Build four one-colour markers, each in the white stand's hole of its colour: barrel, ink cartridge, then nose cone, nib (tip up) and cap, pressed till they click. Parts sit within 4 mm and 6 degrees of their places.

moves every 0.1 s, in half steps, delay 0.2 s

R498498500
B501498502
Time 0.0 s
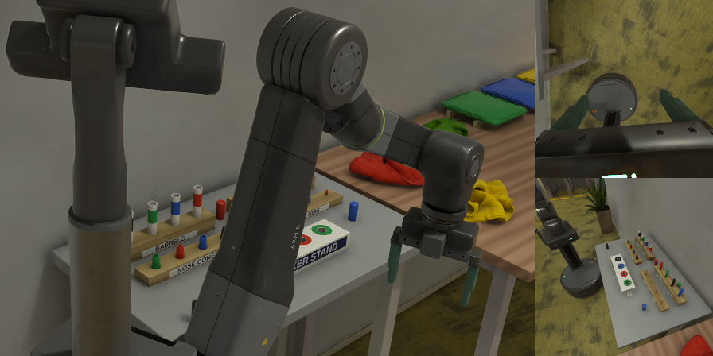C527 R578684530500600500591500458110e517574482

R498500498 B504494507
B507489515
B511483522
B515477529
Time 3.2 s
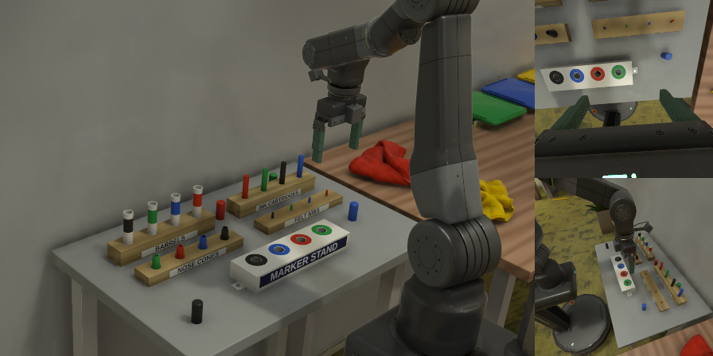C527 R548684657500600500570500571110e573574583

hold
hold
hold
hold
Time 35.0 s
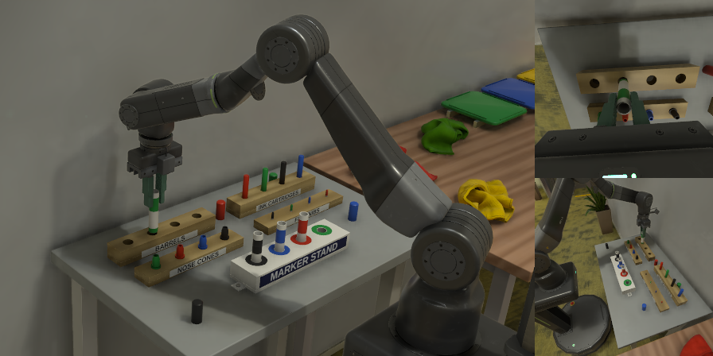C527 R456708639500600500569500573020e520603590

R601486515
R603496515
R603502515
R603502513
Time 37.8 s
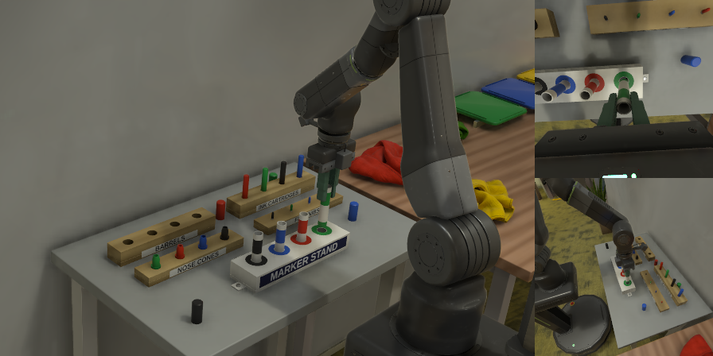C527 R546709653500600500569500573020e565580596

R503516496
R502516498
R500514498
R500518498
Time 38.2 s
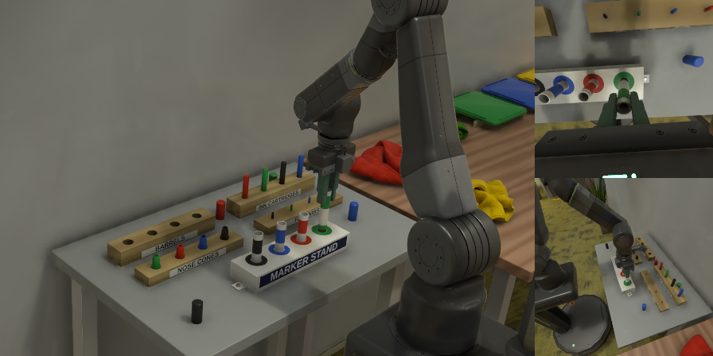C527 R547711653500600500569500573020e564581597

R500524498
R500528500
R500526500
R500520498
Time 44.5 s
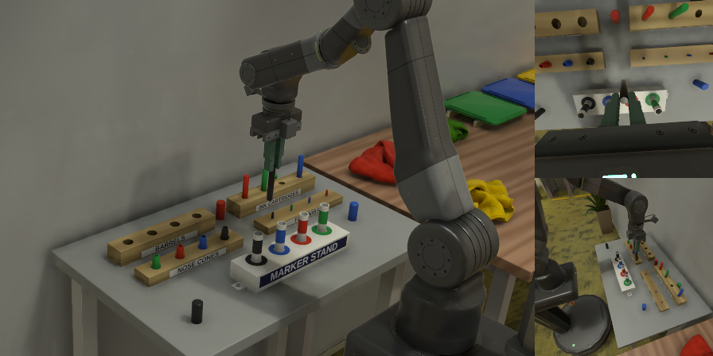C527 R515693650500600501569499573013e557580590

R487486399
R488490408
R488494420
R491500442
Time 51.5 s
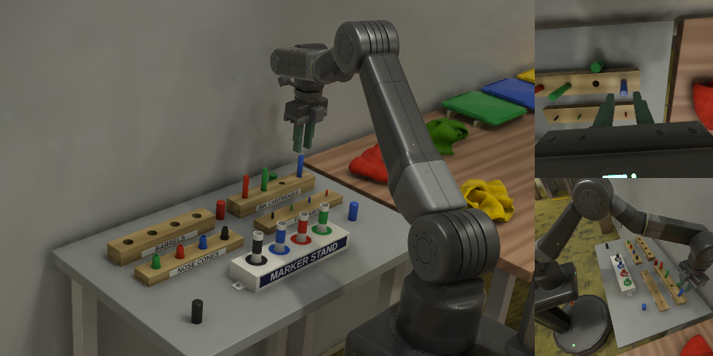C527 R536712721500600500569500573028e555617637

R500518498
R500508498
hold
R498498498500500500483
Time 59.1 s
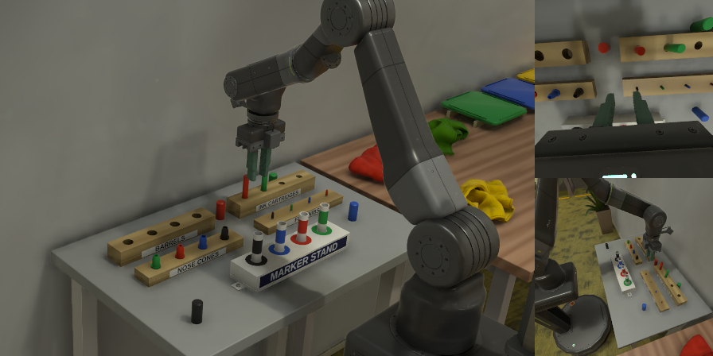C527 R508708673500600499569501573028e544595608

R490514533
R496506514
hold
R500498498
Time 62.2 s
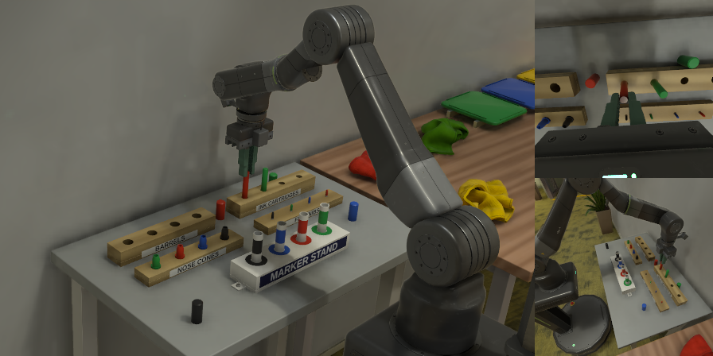C527 R503714687500600500569500573013e540606618

R545446435
R554460422
R555470418
R555476416
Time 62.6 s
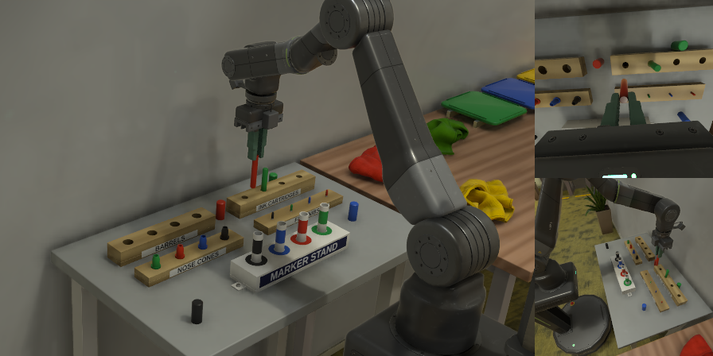C527 R508700679500600500569500573013e547594609

R557476417
R557476417
R557478419
R552482426
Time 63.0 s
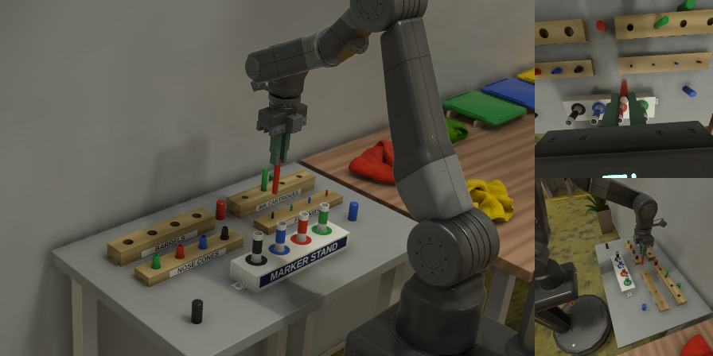C527 R522693659500600500569500573013e560579591

R545488435
R533496452
R520502470
R508504487
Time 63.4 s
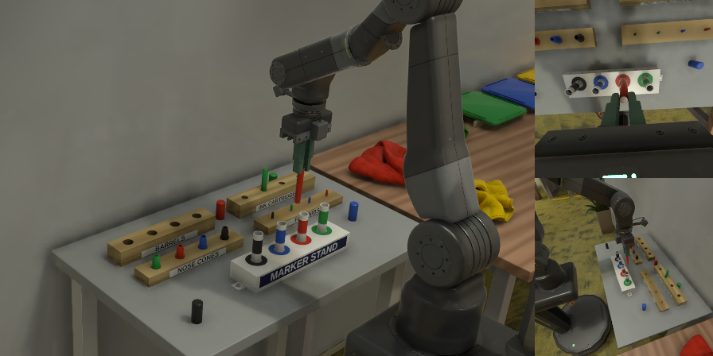C527 R533690643500600500569500573013e569574580

R503502496
hold
hold
hold
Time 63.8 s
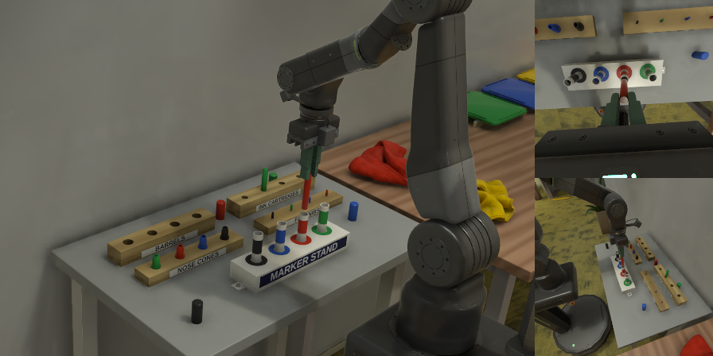C527 R535691641500600500569500573013e570573579

R502506498
R503514496
R500516498
R500516500
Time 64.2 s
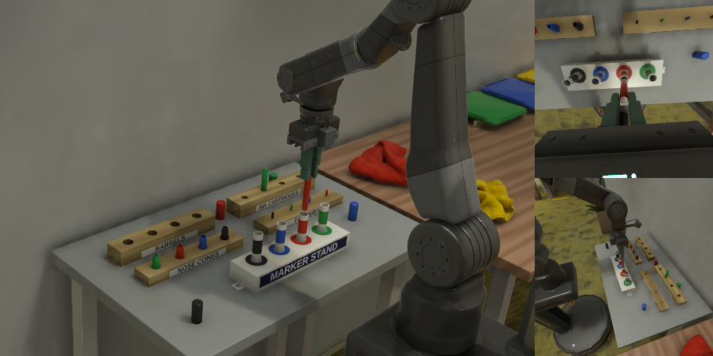C527 R535692641500600500569500573013e569574580

R500522498
R502530498
R502544498
R500556500
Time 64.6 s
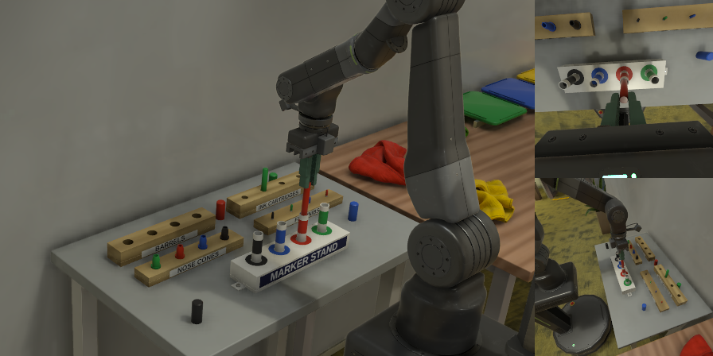C527 R535697641500600500569500573013e568574581

R500556500
R500550498
R502534498
R502520500502500500515
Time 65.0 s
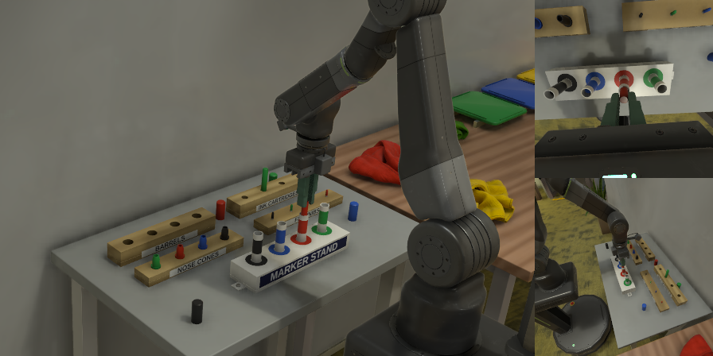C527 R535709641500600499569500573013e562578588

R502508498
hold
R500498498
hold
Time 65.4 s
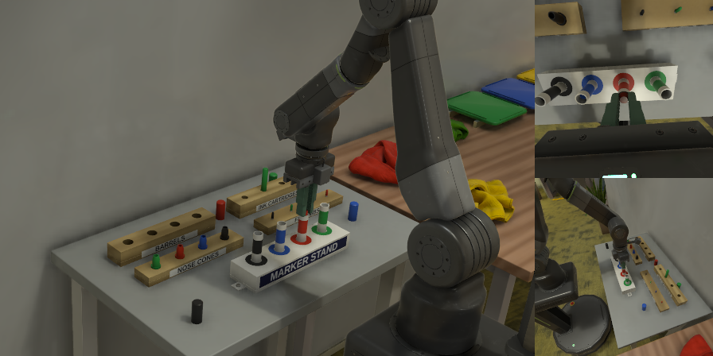C527 R535713641500600500569500573019e559580591

hold
hold
hold
R500484502
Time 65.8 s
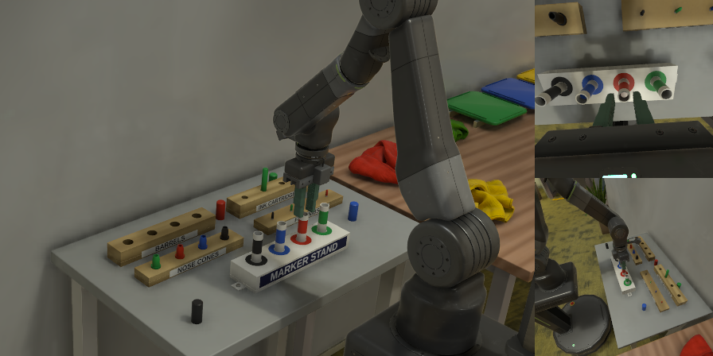C527 R535713641500600500569500573028e559580591

R496468512
R486466543
R474474575
R466490594
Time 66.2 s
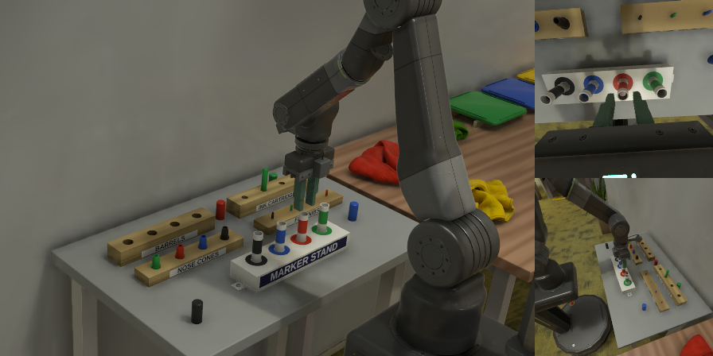C527 R534708643500600500569500573028e560579590

R463500600
R463506600
R465506600
R465506600
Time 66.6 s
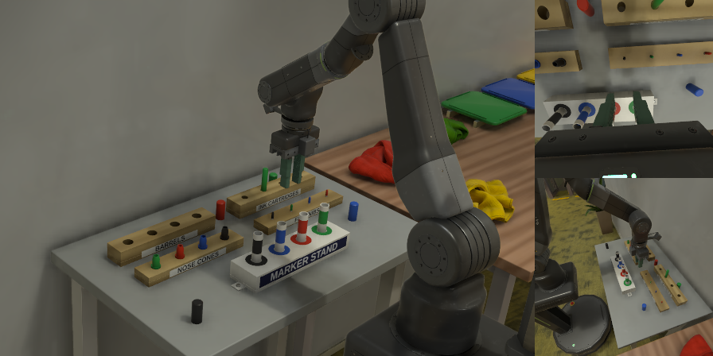C527 R525707667500600500569500573028e554588604

R465506598
R466510592
R471512581
R480512558
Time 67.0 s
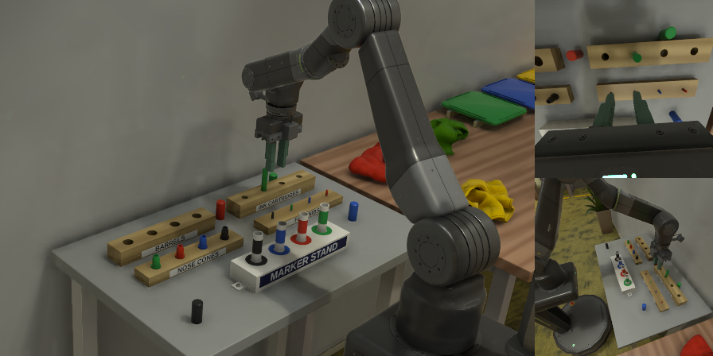C527 R518708687500600500569500573028e549597614

R488512533
R494508513
hold
hold
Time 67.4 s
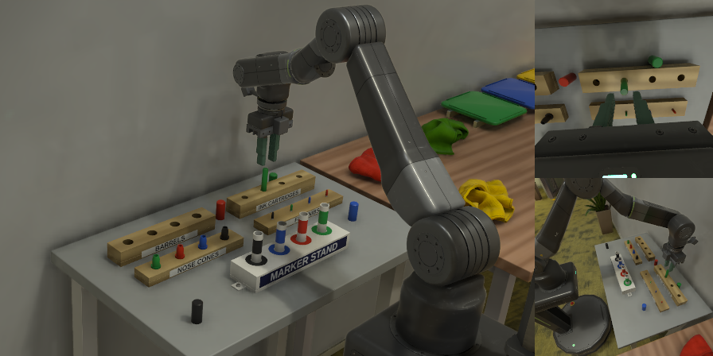C527 R514712699500600500569500573028e545608624

hold
R501510496
R500524498
R500526498
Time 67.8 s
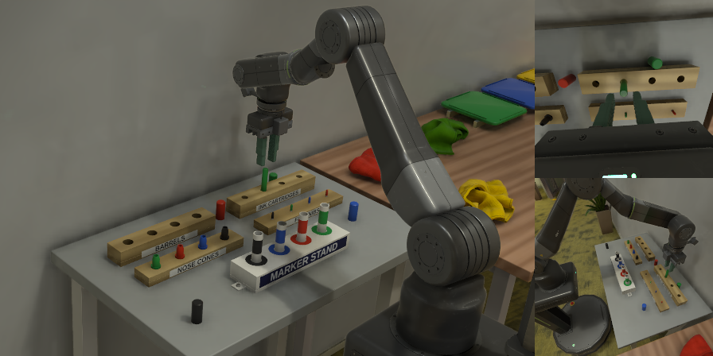C527 R514712699500600500569500573028e545608624

R500518498
hold
R500502498
R500500498500500500483
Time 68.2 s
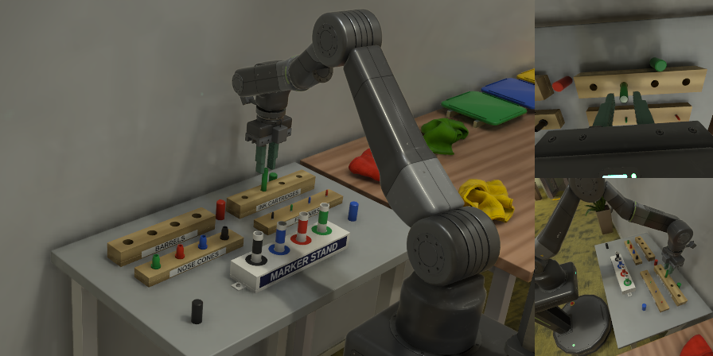C527 R514717699500600500569500573028e544610625

hold
hold
hold
hold
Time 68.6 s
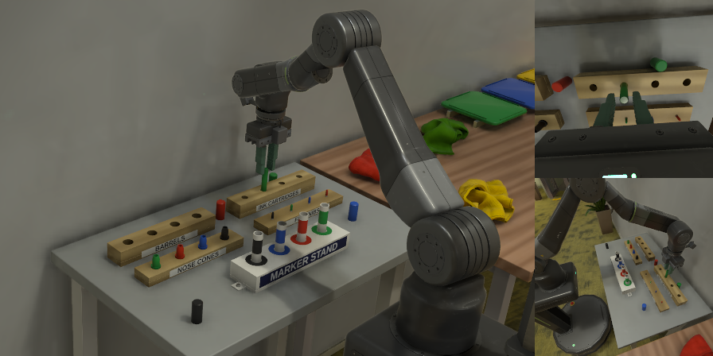C527 R514717699500600500569500573016e544610625

hold
R500482498
R502464498
R505440493
R510426483
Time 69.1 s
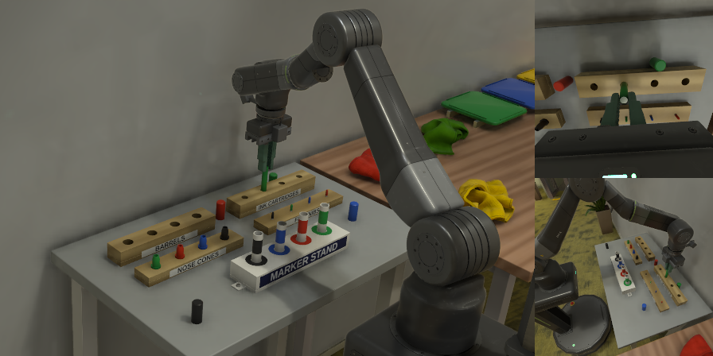C527 R514714699500600500569500573013e545608624

R528432459
R545446435
R554460422
R559470421
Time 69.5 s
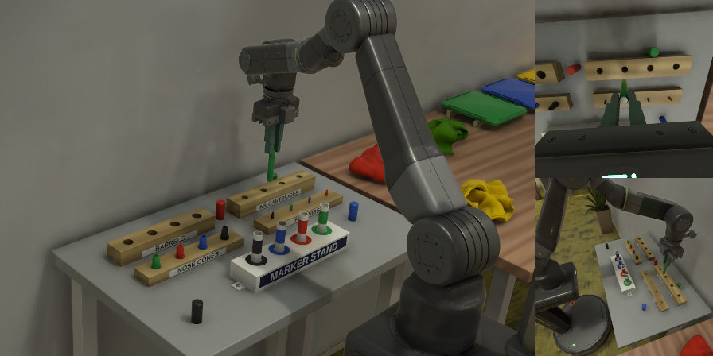C527 R519700690500600500569500573013e551596615

R559476419
R557476419
R557476419
R557476419
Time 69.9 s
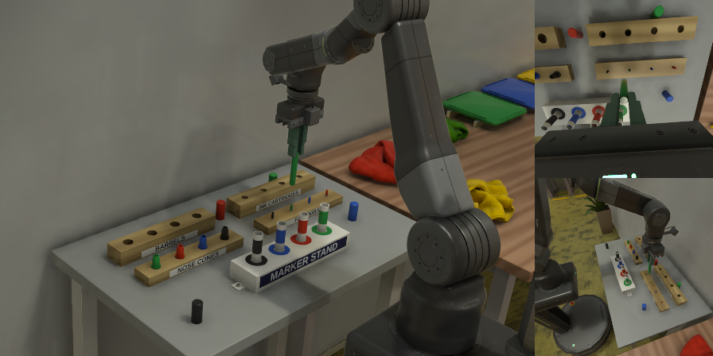C527 R531695675500600500569500573013e559586605

R554480424
R547488435
R532496454
R520502472
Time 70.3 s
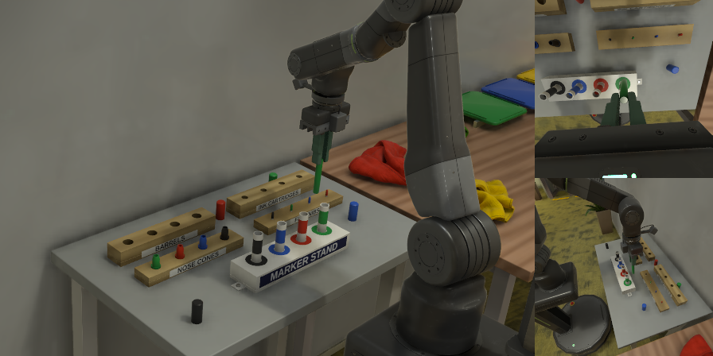C527 R543690658500600500569500573013e569577590

R510504487
R503502494
hold
hold
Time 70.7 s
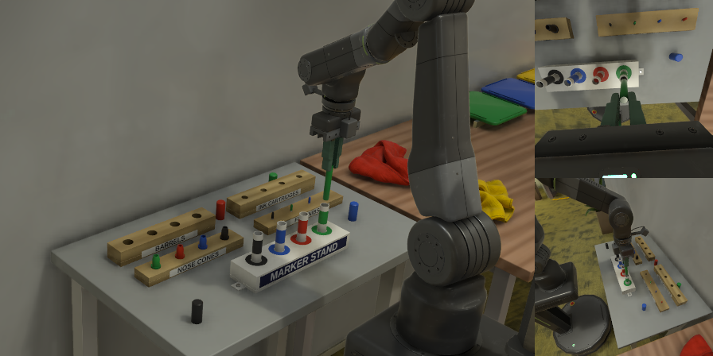C527 R547691653500600500569500573013e572574585

R500506498
R500514498
R500516498
R500516498
R500522498
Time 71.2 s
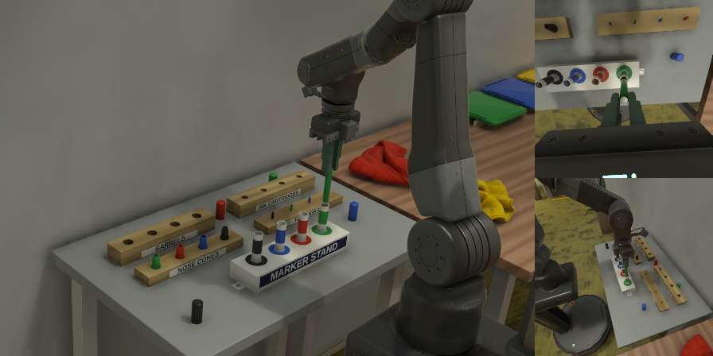C527 R547692653500600500569500573013e571575586

R500530498
R500544500
R500556500
R500558498
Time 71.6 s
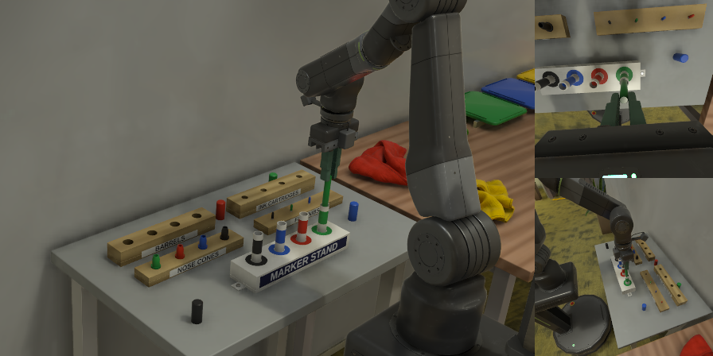C527 R547698653500600500569500573013e569576589

R500548498
R500534498
R502520498500500500515
R502508498
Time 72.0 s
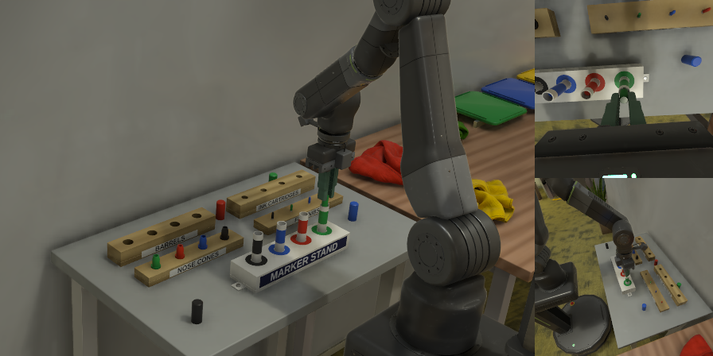C527 R546710653500600500569500573013e565580596

hold
R500498498
hold
hold
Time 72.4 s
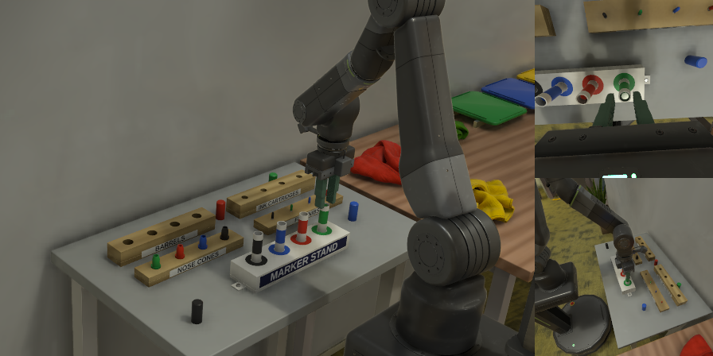C527 R546713653500600500569500573028e563581598

hold
R498484498
R488472496
R459476491
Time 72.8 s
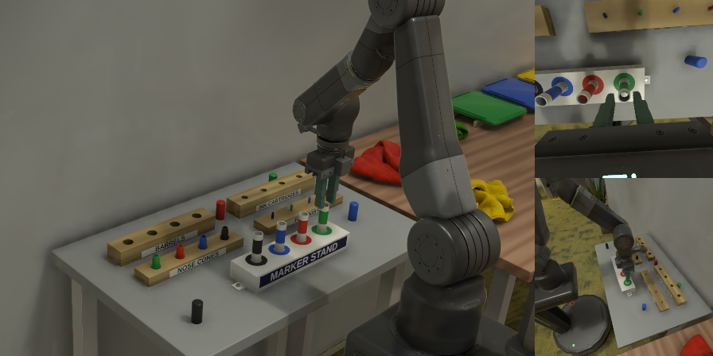C527 R546713653500600500569500573028e563581598

R429488487
R411506484
R405520484
R401526483
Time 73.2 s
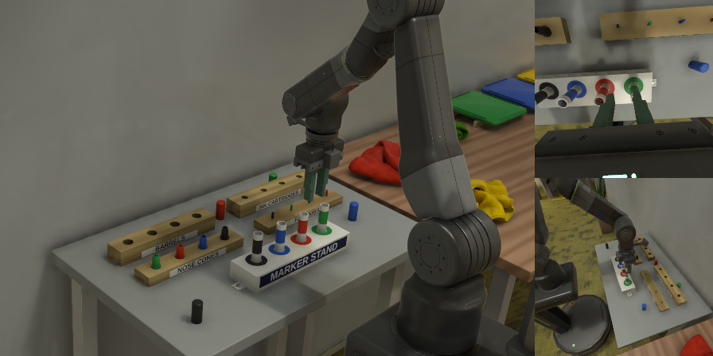C527 R538708651500600500569500573028e561581595

R402526481
R404526481
R407526484
R415528485
